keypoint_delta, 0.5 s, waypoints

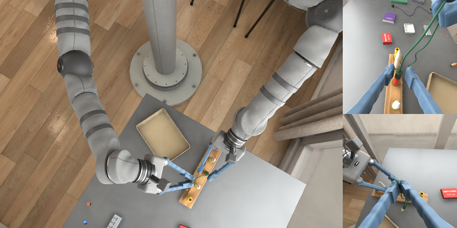R 43 798 -48, 77 62 -17, -22 0 -98, 1. L 111 908 -28, -47 62 -63, -80 0 59, 25. Camera 1826, -1 98 20, 100 1 0

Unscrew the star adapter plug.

R499500499500500497502500506 L537495453455501606411500575
